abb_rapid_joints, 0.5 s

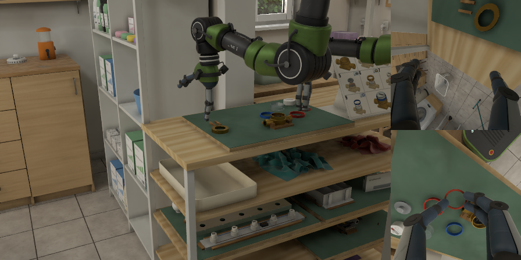R joints -32 12 79 -40 -83 -100, 522 -30 941, 0 0 -100, -69 72 0, 27, tips 0 -22 145, 12 22 146, -12 22 147. L joints 21 3 102 -1 -110 -2, 515 386 1010, 53 19 -83, -78 -26 -56, 126, tips 0 75 145, 12 -74 147, -12 -74 147. Torso joints 814. Base. Camera -697 778 1360, 90 -29 -34, -32 -95 -3
T_ROB_R: MoveAbsJ [-31.8,12.3,78.5,-39.6,-83.0,-99.8], vmax, fine, tool0;
T_ROB_R: g_MoveTo 27.0;
T_ROB_R: Set_thumb [0.0,-21.8,144.8];
T_ROB_R: Set_index [11.5,22.3,146.3];
T_ROB_R: Set_middle [-11.5,22.4,146.7];
T_ROB_L: MoveAbsJ [20.6,2.6,102.4,-1.2,-110.5,-2.1], vmax, fine, tool0;
T_ROB_L: g_MoveTo 126.1;
T_ROB_L: Set_thumb [0.0,75.2,145.4];
T_ROB_L: Set_index [11.5,-74.1,146.5];
T_ROB_L: Set_middle [-11.5,-74.1,146.5];
Set_torso [814.4];
Set_base [0.0,0.0,0.0];

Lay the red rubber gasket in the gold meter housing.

T_ROB_R: MoveAbsJ [-39.8,24.4,60.7,-40.1,-83.6,-89.8], vmax, fine, tool0;
T_ROB_R: g_MoveTo 12.1;
T_ROB_R: Set_thumb [0.0,-15.1,142.8];
T_ROB_R: Set_index [11.5,16.1,144.4];
T_ROB_R: Set_middle [-11.5,15.4,144.7];
T_ROB_L: MoveAbsJ [20.6,2.5,102.6,-1.2,-110.5,-2.1], vmax, fine, tool0;
